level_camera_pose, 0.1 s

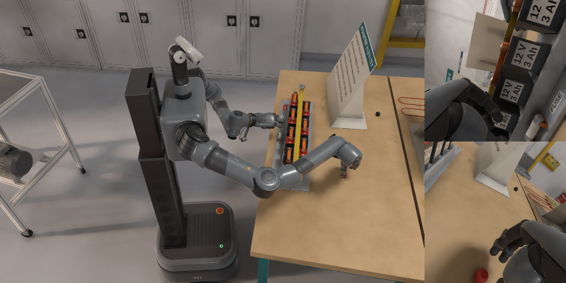R 493 1181 1036, 0 100 1, 58 0 81, 50, tips 16 13 123, 27 80 125, 6 80 124, -13 40 66. L 227 1148 1311, 52 70 49, -85 45 26, 20, tips 17 -28 123, 25 -64 124, 6 -65 124, -13 -40 66. Base. Camera 1229, -5 68 73, 100 7 0
R623795509500600501558500581050t500500500i500500500m500500500r500500500 L557787578552570549415545526020t500500500i500500500m500500500r500500500 B500500500

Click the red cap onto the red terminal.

R623796509500600501558500581043t500505500i500495500m500495500r500500499
